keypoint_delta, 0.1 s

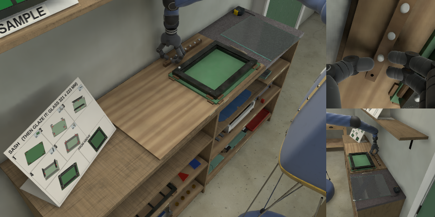R 39 1088 1400, 0 100 1, 92 0 -38, 21, tips 0 -22 159, 15 21 160, -15 21 160. Base. Camera 1124, 0 73 69, 100 0 0

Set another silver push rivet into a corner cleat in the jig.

R500501499503500498495500502t500502500i500498500m500498500 B500500500
